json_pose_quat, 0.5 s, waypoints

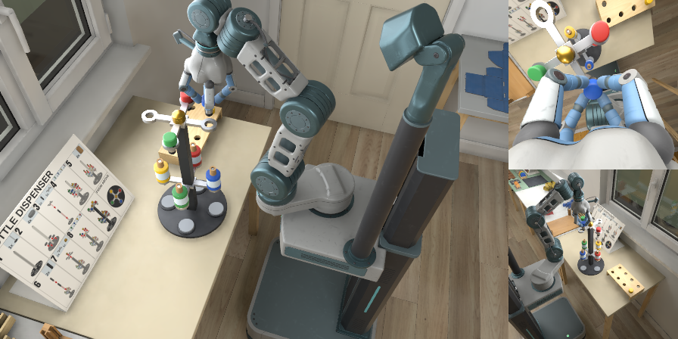R 407 35 492, 9 -5 -99, -92 -39 -7, 26, tips 0 -23 155, 22 0 155, 0 23 155, -23 0 155. Base. Camera 65 819 1281, 16 -60 -78, -96 -29 2
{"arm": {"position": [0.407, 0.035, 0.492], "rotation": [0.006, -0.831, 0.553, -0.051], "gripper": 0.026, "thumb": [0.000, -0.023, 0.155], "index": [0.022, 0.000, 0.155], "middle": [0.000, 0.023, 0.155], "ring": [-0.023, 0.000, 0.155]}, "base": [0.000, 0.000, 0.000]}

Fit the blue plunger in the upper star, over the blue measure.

{"arm": {"position": [0.401, 0.056, 0.490], "rotation": [0.009, -0.832, 0.553, -0.048], "gripper": 0.011, "thumb": [0.000, -0.006, 0.146], "index": [-0.010, 0.001, 0.134], "middle": [-0.001, -0.010, 0.133], "ring": [0.010, 0.001, 0.134]}, "base": [0.000, 0.000, -0.001]}
